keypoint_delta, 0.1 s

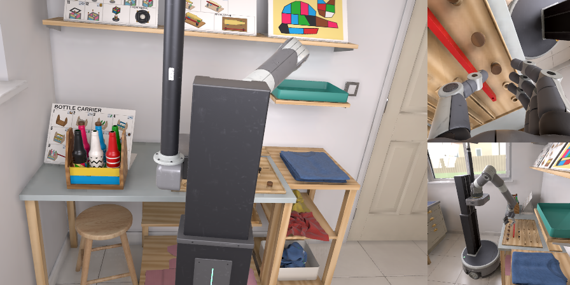R 100 741 1420, -7 99 -12, -40 -14 -90, 45, tips 0 -35 176, 30 33 178, 0 33 178, -30 32 178. Base. Camera 814, 3 38 92, 100 -9 0

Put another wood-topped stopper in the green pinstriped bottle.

R500502499500499498503501506t500500500i500500500m500500500r500500500
